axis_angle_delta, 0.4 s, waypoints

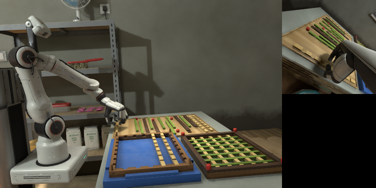R 357 266 788, 1 -1 -100, 99 11 1, 6, tips 24 47 155, 25 87 157, 9 61 105, -14 57 94, -30 56 84. Base. Camera 593 -1077 1171, -6 99 -14, 100 5 -6

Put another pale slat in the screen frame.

position: -0.1 0.2 -1.7; rotation: 0.51 0.65 -0.56 0.9; gripper: 0.6; thumb: 0.0 0.0 0.0; index: -0.1 -0.1 0.0; middle: 0.0 0.0 0.0; ring: 0.0 0.0 0.0; little: 0.0 0.0 0.0
base: 0.0 0.0 0.0
